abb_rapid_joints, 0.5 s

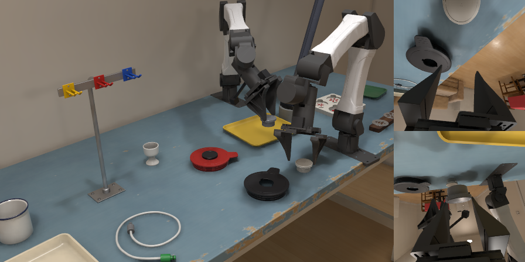R joints 57 22 85 36 58 -37, 263 142 928, -18 72 -68, -97 -26 -2, 49. L joints -7 -11 124 45 100 17, 329 349 883, 35 22 -91, -44 90 5, 68. Camera 1161 1078 1489, -50 -75 -43, -82 58 -5
T_ROB_R: MoveAbsJ [57.2,21.9,85.3,35.9,57.6,-37.1], vmax, fine, tool0;
T_ROB_R: g_MoveTo 48.6;
T_ROB_L: MoveAbsJ [-6.6,-11.1,123.9,44.6,100.4,17.0], vmax, fine, tool0;
T_ROB_L: g_MoveTo 68.0;

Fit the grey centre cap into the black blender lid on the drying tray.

T_ROB_R: MoveAbsJ [47.3,13.7,86.6,50.0,51.4,-48.3], vmax, fine, tool0;
T_ROB_R: g_MoveTo 38.6;
T_ROB_L: MoveAbsJ [21.1,-16.8,140.5,22.2,124.0,33.4], vmax, fine, tool0;
T_ROB_L: g_MoveTo 68.3;
